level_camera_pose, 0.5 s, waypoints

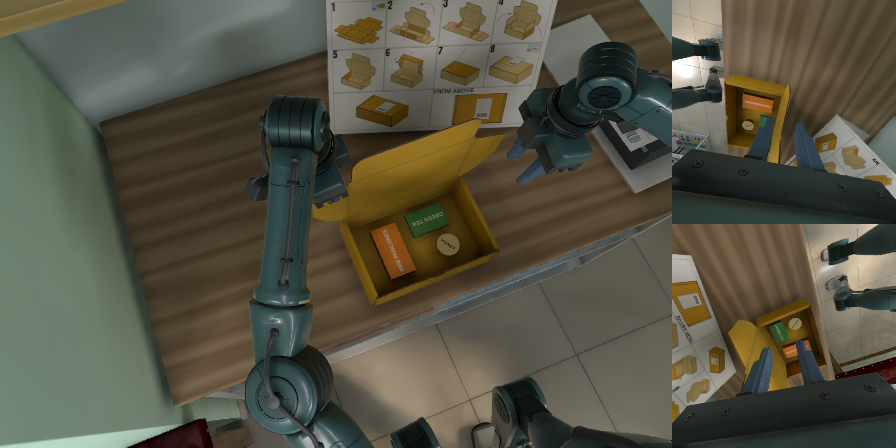R 287 717 350, -15 99 -7, 22 -4 -97, 34. L -10 720 315, 15 99 7, -37 0 93, 29. Base. Camera 1793, 0 94 33, 100 0 0
R572679337485599493522496403034 L497680329515599507463500593029 B500500500

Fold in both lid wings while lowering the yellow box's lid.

R569681357483598493537500407030 L498680329515599507463499593029
